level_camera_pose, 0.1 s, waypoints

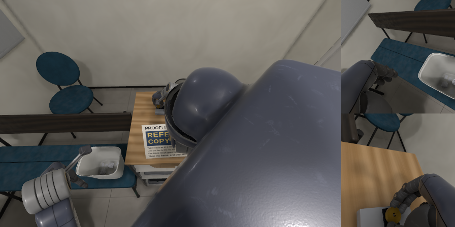R -81 732 597, 0 100 -1, -77 1 64, 20, tips 14 29 124, 24 65 125, 6 64 125, -10 40 61, -21 39 55. L -353 542 107, 0 100 0, 88 0 -47, 96, tips 15 12 123, 21 -106 124, 4 -106 125, -13 -107 122, -28 -104 102. Base. Head -62 54. Camera 772, 0 81 59, 100 0 0
R480683399500600499423501564020t500500500i500500500m500500500r500500500l500500500 L412636277500600500588500453096t500500500i500500500m500500500r500500500l500500500 B500500500 E500500

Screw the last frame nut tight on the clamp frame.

R479683399500600500455500589006t502510497i499493498m500495498r500500498l500500499 E501500
